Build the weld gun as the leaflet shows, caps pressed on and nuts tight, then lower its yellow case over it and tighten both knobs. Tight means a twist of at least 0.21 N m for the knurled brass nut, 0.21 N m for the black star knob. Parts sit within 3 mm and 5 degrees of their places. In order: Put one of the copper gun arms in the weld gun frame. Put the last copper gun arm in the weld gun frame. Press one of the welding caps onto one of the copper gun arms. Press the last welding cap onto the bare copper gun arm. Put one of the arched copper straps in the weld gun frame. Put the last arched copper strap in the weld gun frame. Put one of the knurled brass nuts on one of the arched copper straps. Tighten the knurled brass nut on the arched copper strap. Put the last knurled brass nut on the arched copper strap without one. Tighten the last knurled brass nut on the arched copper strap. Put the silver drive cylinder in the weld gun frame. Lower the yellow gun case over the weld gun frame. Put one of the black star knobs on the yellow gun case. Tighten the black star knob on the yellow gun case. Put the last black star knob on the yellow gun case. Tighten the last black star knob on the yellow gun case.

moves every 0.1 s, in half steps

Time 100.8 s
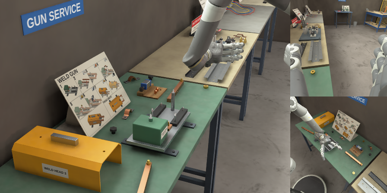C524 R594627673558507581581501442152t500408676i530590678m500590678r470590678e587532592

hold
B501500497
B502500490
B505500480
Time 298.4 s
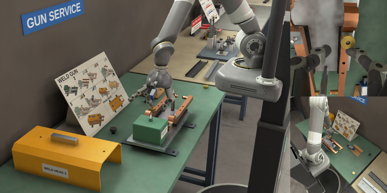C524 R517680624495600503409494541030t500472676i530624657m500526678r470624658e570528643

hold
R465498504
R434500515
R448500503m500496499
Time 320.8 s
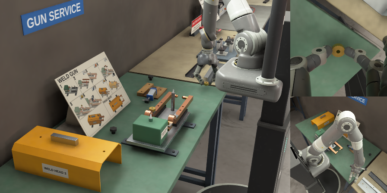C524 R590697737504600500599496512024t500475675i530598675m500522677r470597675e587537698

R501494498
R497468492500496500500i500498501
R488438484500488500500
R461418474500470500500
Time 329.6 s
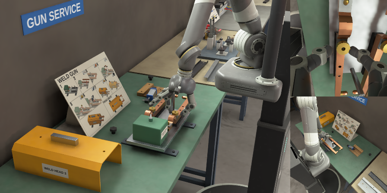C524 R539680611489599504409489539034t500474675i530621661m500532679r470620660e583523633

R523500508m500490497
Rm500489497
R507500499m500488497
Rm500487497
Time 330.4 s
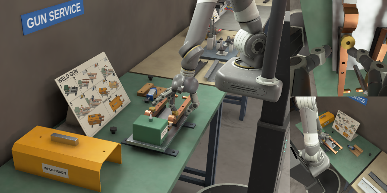C524 R542680613490599504409489540033t500472676i530620661m500528678r470620661e584522633

Rm500487496
Rm500487496
Rm500487496
hold
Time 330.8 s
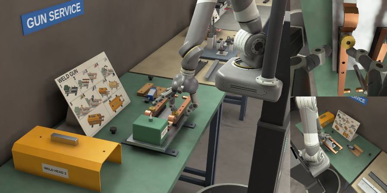C524 R542680613490599505409489540031t500472676i530620661m500526678r470620661e584522633

hold
hold
hold
Rm500490497
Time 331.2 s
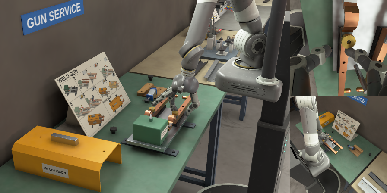C524 R542680613490599505409489540027t500472676i530620661m500522677r470620661e584522633

R499498493
Rm500495498
Rm500497499
R481498498m500498499
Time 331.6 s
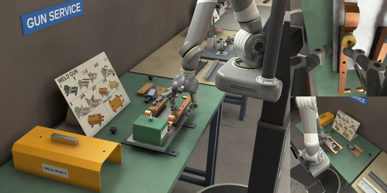C524 R543680613490599505409489540024t500472676i530620661m500519676r470620661e584522633

R448500510m500499500
R434500510m500503501
R462500496i500500499m500506502
R486500483i500501499m500507502r500501499
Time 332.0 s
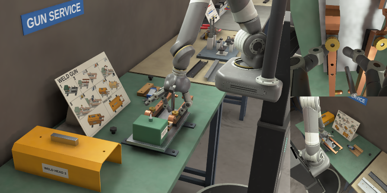C524 R534680615491599504409490539029t500467676i530620661m500520677r470620661e580524635

R485502474t500506499m500506501
R479502473t500508499m500504501
R475500478t500510499
R488500484t500512498
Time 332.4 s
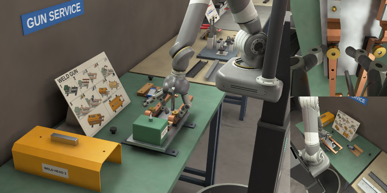C524 R532680609491599504409490539038t500464677i530622660m500525678r470621660e578525633

R522502486t500514497
R542502494t500514497
R534498508t500507498
R518498519t500498500i500501499r500501499
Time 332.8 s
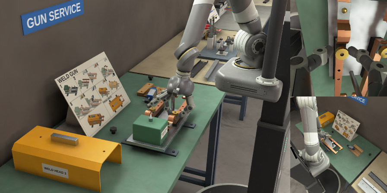C524 R537681608489599504409489539029t500477675i530622660m500529679r470621660e581524631

R516500523t500495501
R521502518m500493498
R523500512m500492498
R503500512m500491498
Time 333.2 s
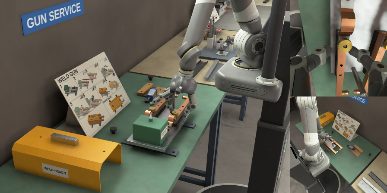C524 R541681612489599504409489539035t500473675i530622659m500532679r470622659e583523632

R461500520t500499500m500489497
R443500516e467512520
R467502501t500499500i500501499m500499500r500501499e478510510
R486500483m500503501
